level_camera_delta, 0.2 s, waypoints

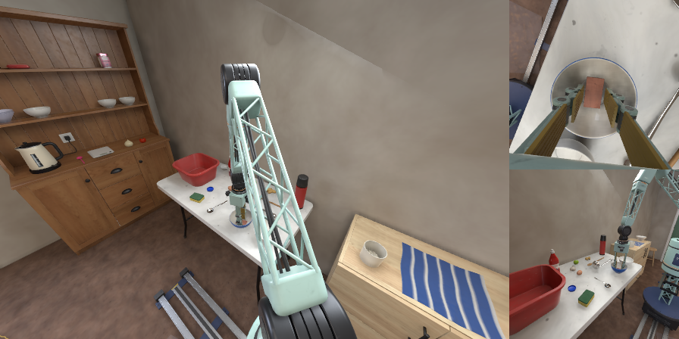R -85 847 762, 0 100 0, 31 0 95, 45. Base. Camera 1633, 0 53 85, 100 0 0

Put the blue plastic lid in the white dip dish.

R506424506501513500460
